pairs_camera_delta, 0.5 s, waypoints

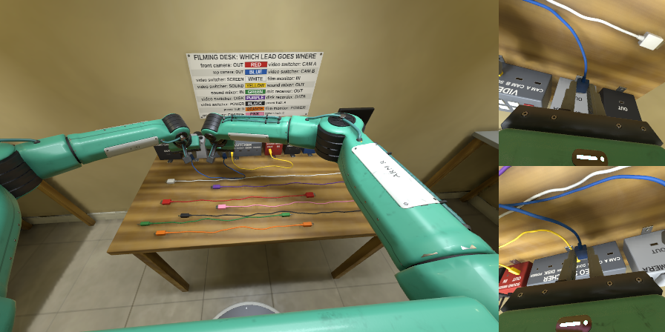R -111 -52 750, 3 38 93, -100 -3 4, 20. L -259 -47 745, -7 38 92, -98 14 -13, 20. Base. Head -4 43. Camera 561, 0 -73 -69

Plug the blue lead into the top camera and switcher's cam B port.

R: position x=-20 y=+2 z=+39 rotation rx=+0.2 ry=-5.1 rz=-4.5 grip=-20 | L: position x=-5 y=+2 z=+40 rotation rx=+0.4 ry=+4.7 rz=+4.7 grip=-20 | base forward=+0 left=+0 turn_left=+0.0
